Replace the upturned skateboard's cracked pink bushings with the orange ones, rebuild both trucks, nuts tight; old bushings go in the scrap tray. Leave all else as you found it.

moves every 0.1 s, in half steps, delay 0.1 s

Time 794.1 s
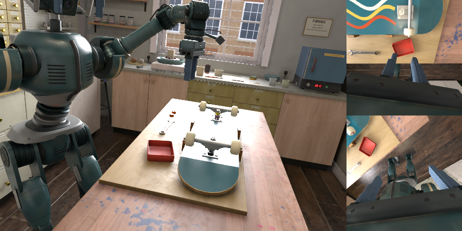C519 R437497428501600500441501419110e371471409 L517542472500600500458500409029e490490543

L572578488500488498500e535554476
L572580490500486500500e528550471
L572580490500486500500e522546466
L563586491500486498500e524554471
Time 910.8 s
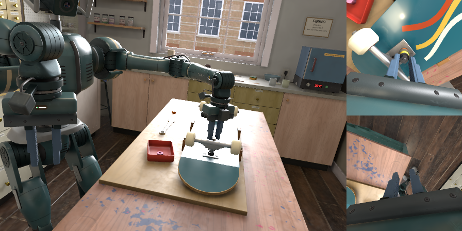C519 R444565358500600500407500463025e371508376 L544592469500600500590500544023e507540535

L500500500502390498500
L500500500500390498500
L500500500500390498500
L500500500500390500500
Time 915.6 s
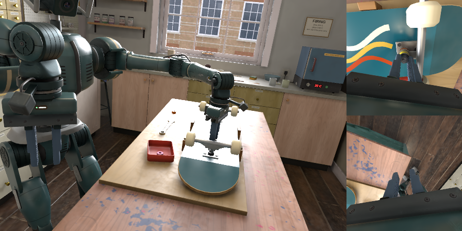C519 R444565358500600500407500463025e371508376 L544592469500600499444500417016e507539535

hold
L500500500500508500500
hold
hold
L500500500500504500510
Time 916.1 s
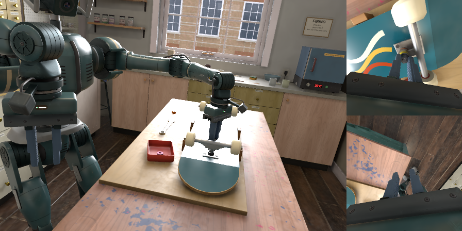C519 R444565358500600500407500463025e371508376 L544592469500600500430500428016e507539535

hold
hold
hold
R500500500500508500500 L500498500
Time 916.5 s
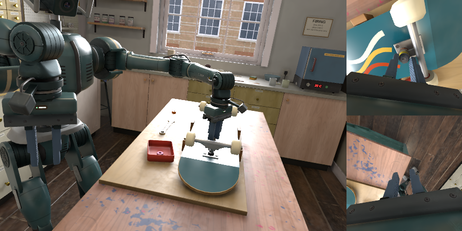C519 R444565358500600500407500463025e371508376 L544592469500600500429500430026e507539535

R500500500500546500500e498506496 L500484500
R500500500500588500500 L500466502
R498500500500610500500 L499442506
R500500500500614500500e500502498 L498428514
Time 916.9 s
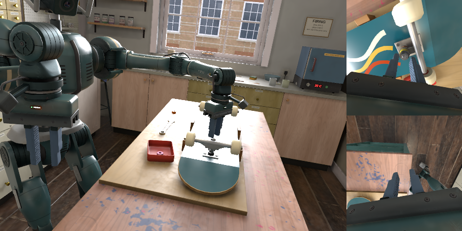C519 R444565358500600500400500504025e371508375 L544587470500600500429500430026e507537535

R502500500500614500500 L493430539
R500500500500614502500 L488446565
R500500502500614502500 L488460583
R500498502498614500500e498506498 L488468583
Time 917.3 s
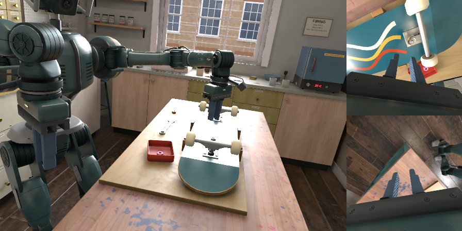C519 R444565358500600500428500570025e371508375 L542575477500600500429500430026e507532543

R500500500498614500500 L488480565
R498502498500606500500 L491486541
R500500498500568500500 L496494520
R500500500500526500500 L499498506
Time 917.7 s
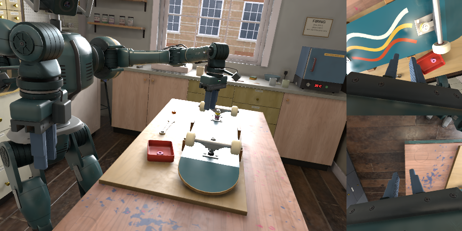C519 R444565358500600500508500600025e371508375 L540570492500600500429500430026e505531556

hold
R500500500500500500500
hold
B499503504
B497508510
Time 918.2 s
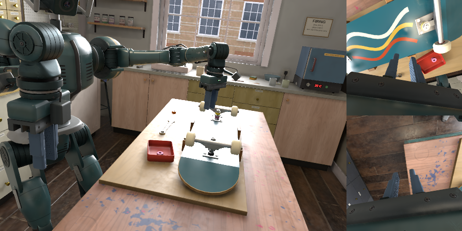C519 R444565358500600500513500599025e371508375 L540570492500600500429500430026e505531557

B495514517
B494519524
B492524530
B490528535
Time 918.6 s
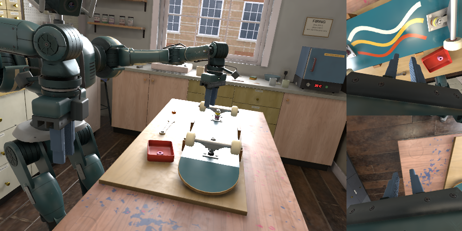C519 R452565366500600500509500600025e378508380 L541570504500600500432500427026e504531567

B489532539
B488534542
B487536544
B487536546
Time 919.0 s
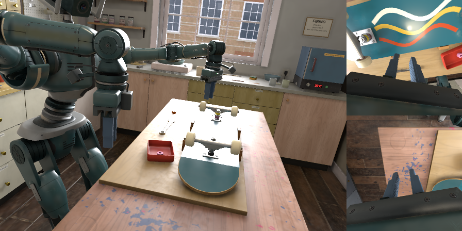C519 R470565388500600500497500600025e396508393 L544570535500600500441500419026e499531594

B487536546
B488535544
L500500500 B488533541
B489530538
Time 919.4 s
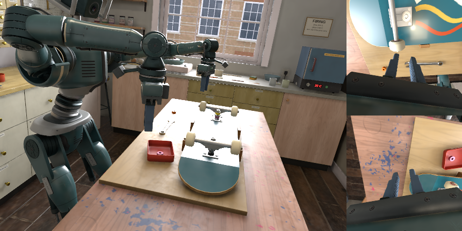C519 R489565416500600500484500599025e414508412 L542570572500600500452500412026e490531624

B491527534
B493523528
B494518522
B496512515
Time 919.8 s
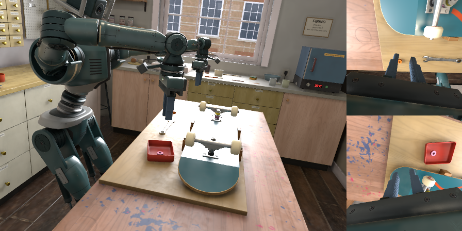C519 R500564439500600500474500597025e426508427 L537570600500600500461500408026e480531646

B498506508
B500503504
B501505506
B503510513
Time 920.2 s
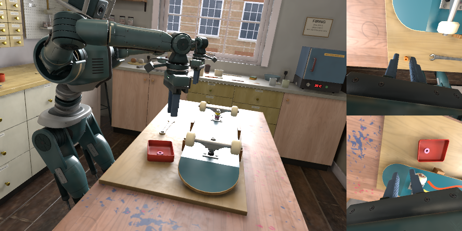C519 R503564446500600500471500596025e430508432 L535570607500600500464500407026e477531652

B505516521
B506522527
B507527532
B507531537
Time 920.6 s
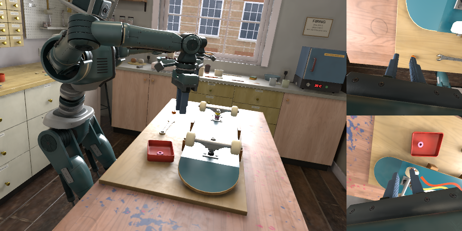C519 R512565457500600500466500594025e439508439 L535570621500600500470500405026e474531662

B508534542
B509536544
B509537545
B509537546
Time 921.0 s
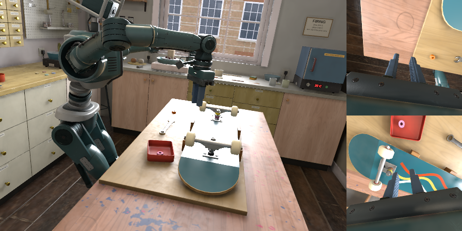C519 R526565482500600500456500590025e458508459 L532570647500600500479500402026e466531684

B509536545
B508535543
B508533540
B507529537
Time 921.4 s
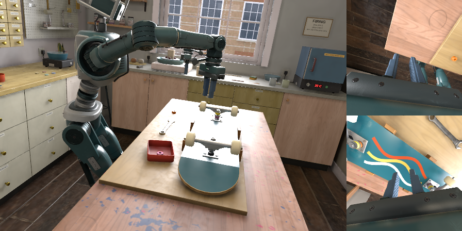C519 R540565515500600500445500583025e476508484 L524570679500600500493500400026e454531708

B506525531
B505520525
B504515519
B503509512
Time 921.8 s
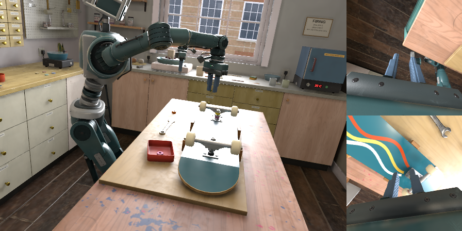C519 R549565544500600500436500577025e487508502 L515570706500600500504500400026e443531723

hold
hold
hold
hold
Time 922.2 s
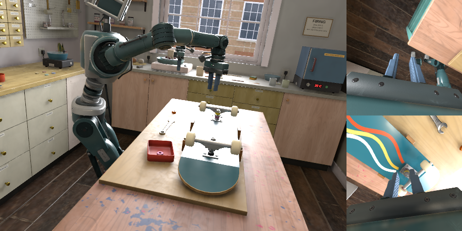C519 R550565549500600500434500575025e489508506 L513570710500600500506500400026e441531727

hold
R509504507500524500500
R516508514500548500500
R522510519500560500500
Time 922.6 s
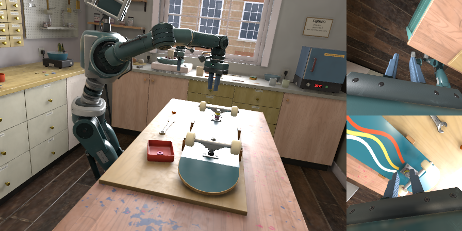C519 R551565550500600500439500579025e489508507 L513570710500600500506500400026e441531726

R522510521500564500500
R522512519500566500500e519512522
R522516519498566500500
R520518517498566500500
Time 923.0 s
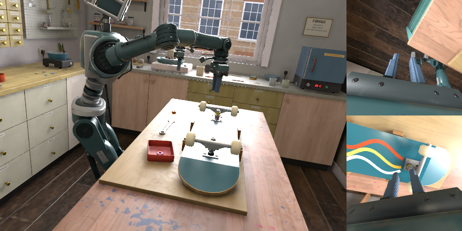C519 R555567554500600500481500598025e493509512 L513570710500600500506500400026e441531727

R518520516500566500500
R516522514500566500500
R516524514500566500500
R514526514500566500500e510516513
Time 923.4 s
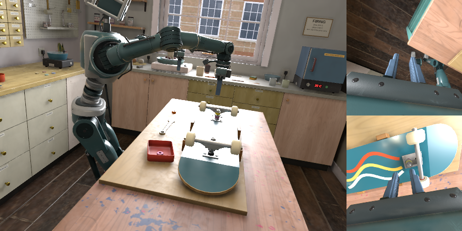C519 R559571557500600500529500596025e496511518 L513570710500600500506500400026e441531727

R513530510500568500500e509518509
R509530507500568500500e509514509
R507530507498566500500
R505530505498566500500
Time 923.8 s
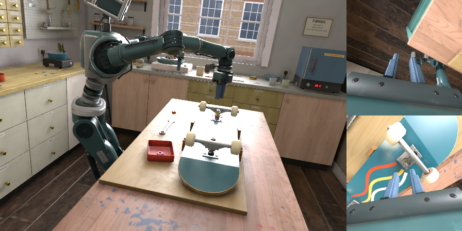C519 R562577559499600500571500571025e499514521 L513570710500600500506500400026e441531727

R504532502500562500500
R500532500500546500500e505522495
R500528502500524498500
R500518500500510500500
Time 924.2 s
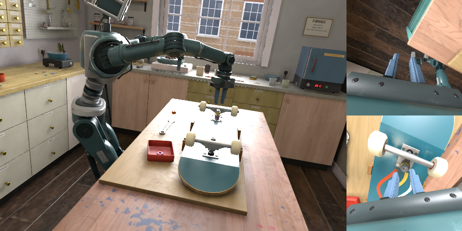C519 R563584560499600500594500535025e500517522 L513570710500600500506500400026e441531727

hold
R500500500500500500500
hold
R500502498
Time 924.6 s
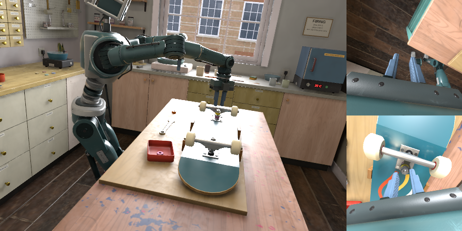C519 R562586560500600500595500531025e500518521 L513570710500600500506500400026e441531727

R502514496
R502528496
R502532498
R502526498
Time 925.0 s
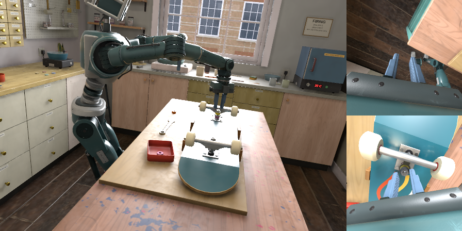C519 R563590560500600500595500531025e501519521 L513570710500600500506500400026e441531727

R500514500
hold
R500500500
R500500500500500500474
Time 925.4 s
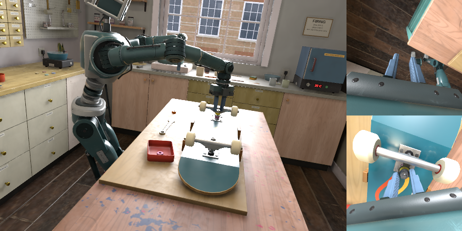C519 R563593560500600500595500531025e501521521 L513570710500600500506500400026e441531727

hold
hold
hold
R500500500500492500500
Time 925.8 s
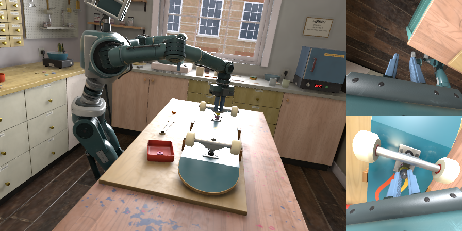C519 R563593560500600500595500531016e501521521 L513570710500600500506500400026e441531727

R500500500500454500500
R500500500500418500500
R500500500500436500500
R500500500500474500500
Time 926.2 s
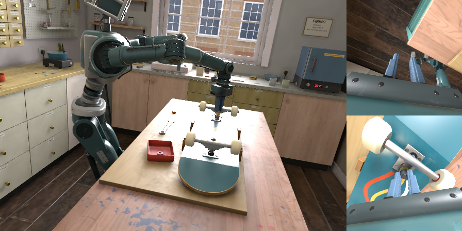C519 R563593560500600500581500558016e501522521 L513570710500600500506500400026e441531727

hold
hold
R500500500502458500500 L506502487498500498486
R500500500502414500500 L514504469494500497500
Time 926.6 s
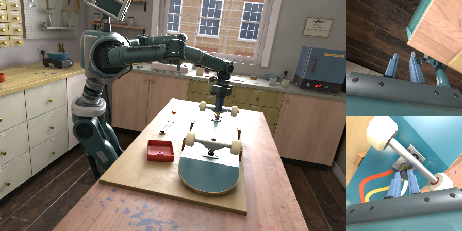C519 R563593560500600500572500569016e501522521 L513570710500600500506500400025e441531727

R502500500502394500500 L525506445491498495500
R502500502502394500500 L533508423487498490500
R502500502502394500500e500506498 L539510410485498488500
R502500502502394500500 L542512404483498488500
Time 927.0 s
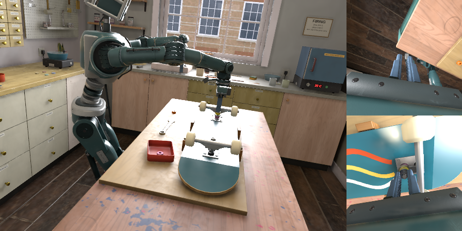C519 R563593559500600499505501600016e501524520 L519571697505600493506492401012e445532724

R502500502502394500500 L544512404483498488500
R502500502502392500500 L544510403483498488500
R502500502502392502500 L544510403483496488500
R502500502502394502500e500500502 L544510404484496486500
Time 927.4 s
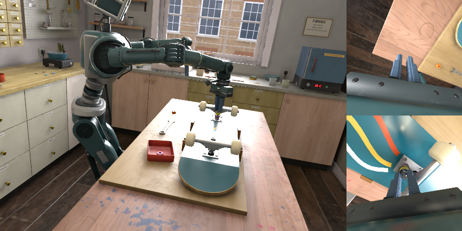C519 R563593559501600499441501581016e501526519 L527573679513598483507482402012e453535719

R502500502502394502500 L544510404484498486500
R500500502504392502500 L542510404484498486500
R500500502504392502500 L544510404486498486500e535508464
R500500502502394502500 L544510404486498486500
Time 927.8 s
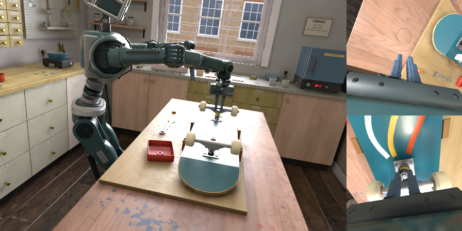C519 R563592559500600499400500506016e501527519 L537575656524592470506468405012e460538712

R500500504502394502500 L541508408485498488500
R500500504502394502500 L536508418487498488500
R500500502502392502500 L527504439489498491500
R500500502502392502500 L519504462493498493500
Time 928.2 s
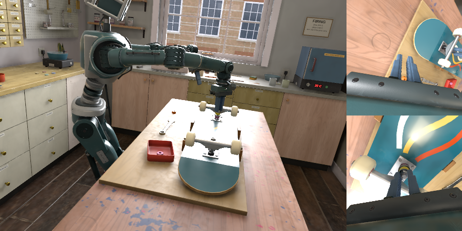C519 R563592559501600499425500434016e501528518 L546577637532587462504459409012e468540703

R500500502502394502500e498500500 L510502483
R500500502502394502500
R500500502502394500500
R500500502502400500500
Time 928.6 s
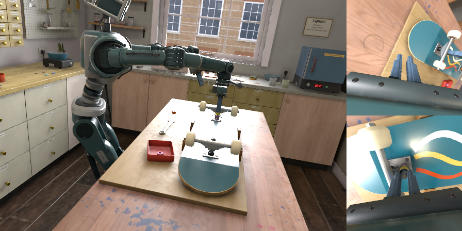C519 R563592559500600500493500400016e501529518 L548577634534585461504457410012e469541700

R500500502500436500500
R500500502500476500500
hold
hold
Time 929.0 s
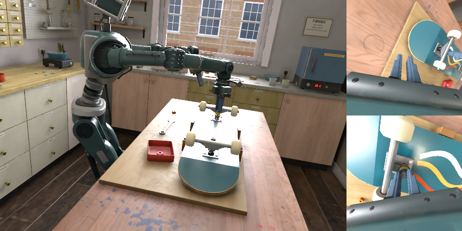C519 R563592560500600500531499405016e501530518 L548577634534585461504457410012e469541700

R498500502500500500510
R500500502500500500507 L500500500
hold
hold
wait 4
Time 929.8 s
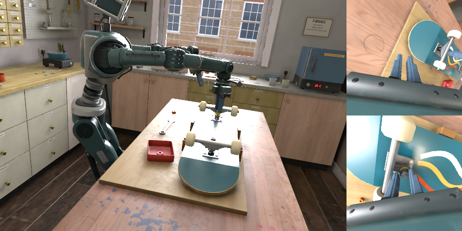C519 R563592560500600500531499405023e501530518 L548577634534585461504457410012e469541700

R500500498500524500500 L503500490498500498500
R500500498500566500500 L509502477496500498500
R500500498500598500500 L520506454495500495500
R500500500500610500500e500492502 L533508429493498493500
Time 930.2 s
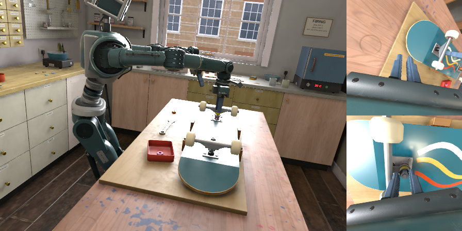C519 R563592560500600500500500400023e501530518 L549578631535584459504455411012e470542699

R500500500500610500500 L539512412491498491500
R500500500500610500500 L544516404491498489500
R500500500500610500500 L545530407491498489500
R500500500500610500500e500490502 L547548413489498489500
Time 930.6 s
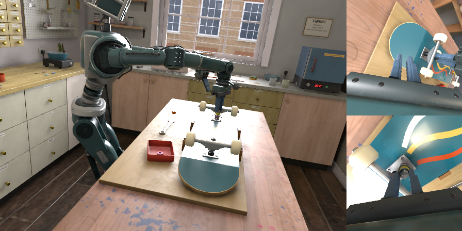C519 R563592560500600500435500424023e501529518 L557580615540580455502450413012e476544687

R500500500500610500500 L547564427489498489500
R500500502500610500500 L545576443491498489500
R500502500500610500500 L537578456495498493500
R500500500500610500500 L530568467
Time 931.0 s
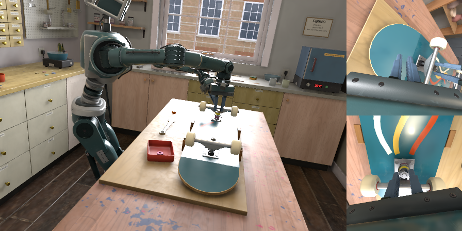C519 R563592560500600500400500504023e501527519 L568595598547573450499444417012e480552670

R498498500500610500500 L521550478498500498500
R498500500500610502500e501488506 L514532488
R500500500498612502500 L509518493
R502498500498612500500
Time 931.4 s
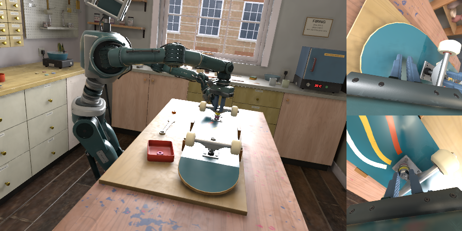C519 R563592560500600500434500575023e501526519 L572604593548572449498443418012e479557657

R500500500500610500500
R500500500500610500500
R500500500498610500500
R500500500498610500500
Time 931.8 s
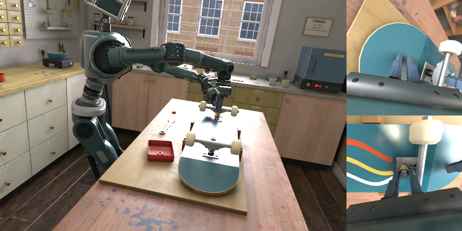C519 R563592560500600500508500600023e501525520 L572604593548572449498443418012e479557655

R500500500500610500500e499484506
R500500500500610500500
R500498500498610500500
R498500500498610500500
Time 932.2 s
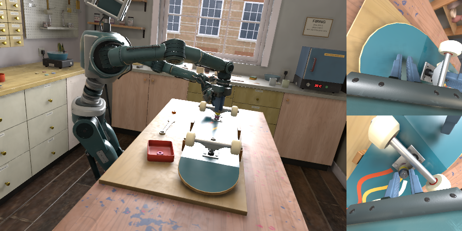C519 R563592560500600500578500563023e501522521 L572604593548572449498443418012e479557656

R500500500500610500500
R500500500500610500500
R500500500500586500500
R500500500500544500500
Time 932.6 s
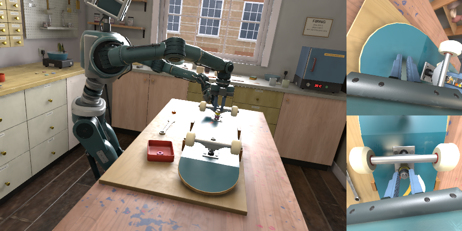C519 R563592560500600500599500490023e501520521 L572604593548572450498443418012e479557656

hold
hold
hold
hold
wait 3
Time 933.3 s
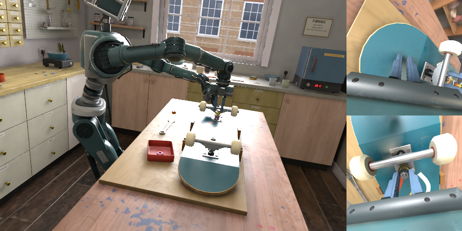C519 R563592560500600500598500479023e501520522 L572604593548572450498443418012e479557656

R500500500500500500477
hold
hold
hold
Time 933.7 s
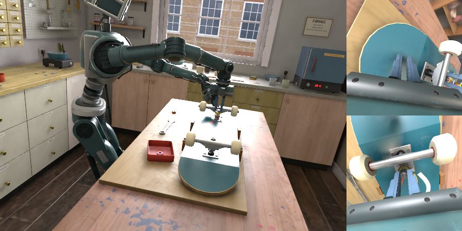C519 R563592560500600500598500479016e501520522 L572604593548572450498443418012e479557656

R500500500500476500500
R500500500500434500500 L502504498
R500500500500402500500
R500500500500392500500
